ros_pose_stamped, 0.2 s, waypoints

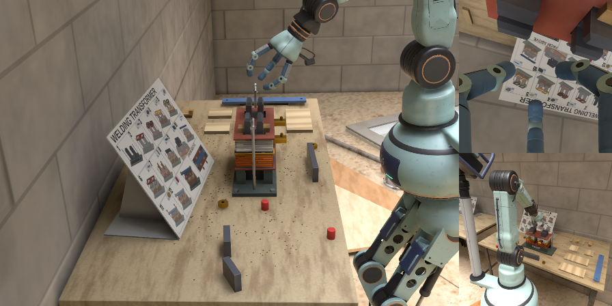R 448 -13 273, 63 -7 -77, 30 94 17, 48, tips 0 -32 147, 27 16 146, -28 16 146. Base. Camera 688 1558 802, -8 -90 -43, -99 11 -4
pose: {position: {x: 0.4480, y: -0.0134, z: 0.2735}, orientation: {x: 0.174, y: 0.924, z: 0.026, w: 0.338}}
gripper: {position: 0.0482}
thumb: {thumb_x: 0.0000, thumb_y: -0.0321, thumb_z: 0.1469}
index: {index_x: 0.0274, index_y: 0.0158, index_z: 0.1464}
middle: {middle_x: -0.0282, middle_y: 0.0163, middle_z: 0.1461}
base: {forward: 0.0000, left: 0.0000, turn_left: 0.000}

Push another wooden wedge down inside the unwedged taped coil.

pose: {position: {x: 0.4897, y: -0.0985, z: 0.2885}, orientation: {x: 0.441, y: 0.795, z: 0.130, w: 0.396}}
gripper: {position: 0.0484}
index: {index_x: 0.0272, index_y: 0.0163, index_z: 0.1465}
middle: {middle_x: -0.0285, middle_y: 0.0160, middle_z: 0.1461}
base: {forward: -0.0003, left: -0.0005, turn_left: 0.000}
